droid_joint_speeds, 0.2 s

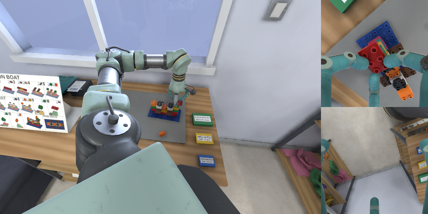R joints 113 35 -79 105 -116 136 114, 426 -153 382, 0 0 -100, 0 100 0, 142, tips 0 -82 147, 71 41 147, -71 41 147. L joints 67 79 -71 106 -127 104 -143, 406 468 117, 2 -3 -100, -72 -69 1, 25, tips 0 24 132, 15 -10 132, -17 -10 131. Torso joints 334. Base. Head 59 46. Camera 66 71 610, 35 60 -72, 86 -51 0

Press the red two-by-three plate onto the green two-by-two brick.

[0.00, 0.01, 0.00, 0.01, 0.00, 0.00, 0.00, 0.00, 0.000, 0.000, 0.000, 0.000, 0.000, 0.000, 0.000, 0.000, 0.000, 0.17, 0.04, 0.04, 0.06, -0.03, 0.27, -0.11, 0.77, 0.000, 0.007, -0.001, 0.005, 0.000, 0.000, -0.005, 0.000, 0.000, 0.000, 0.000, 0.000, 0.00, 0.00, 0.00]
